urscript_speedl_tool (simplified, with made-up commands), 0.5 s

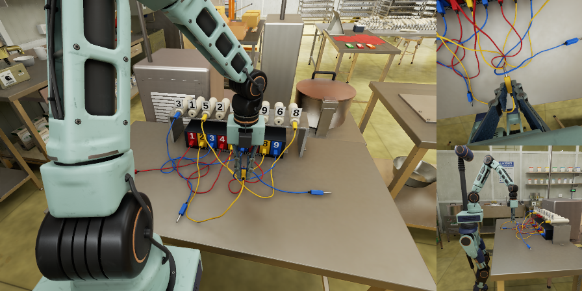R 65 471 488, 1 100 -1, 99 -1 -12, 14. Base. Camera 1465, -2 60 80, 100 3 0

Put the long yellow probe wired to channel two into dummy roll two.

speedl(in_tool([0.208, -0.125, -0.067, 0.00, 0.24, 0.11]), a=5)
rq_move(242)
set_base([0.000, 0.000, 0.000])
